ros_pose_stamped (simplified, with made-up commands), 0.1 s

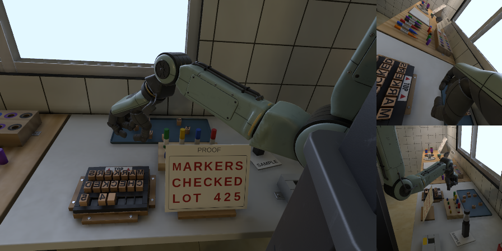R 257 450 69, 5 -1 -100, 15 99 0, 10, tips 22 36 129, 23 77 131, 8 52 89, -13 48 80. Base. Camera -239 199 470, 83 14 -54, 22 -97 8
pose: {position: {x: 0.2567, y: 0.4500, z: 0.0690}, orientation: {x: 0.073, y: 0.997, z: -0.004, w: 0.026}}
gripper: {position: 0.0097}
thumb: {thumb_x: 0.0219, thumb_y: 0.0357, thumb_z: 0.1287}
index: {index_x: 0.0233, index_y: 0.0771, index_z: 0.1310}
middle: {middle_x: 0.0082, middle_y: 0.0520, middle_z: 0.0892}
ring: {ring_x: -0.0133, ring_y: 0.0483, ring_z: 0.0796}
base: {forward: 0.0000, left: 0.0000, turn_left: 0.000}

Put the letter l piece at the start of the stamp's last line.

pose: {position: {x: 0.2776, y: 0.4462, z: 0.0652}, orientation: {x: 0.194, y: 0.980, z: -0.011, w: 0.039}}
gripper: {position: 0.0098}
thumb: {thumb_x: 0.0218, thumb_y: 0.0358, thumb_z: 0.1287}
index: {index_x: 0.0237, index_y: 0.0774, index_z: 0.1310}
middle: {middle_x: 0.0082, middle_y: 0.0522, middle_z: 0.0889}
ring: {ring_x: -0.0133, ring_y: 0.0483, ring_z: 0.0797}
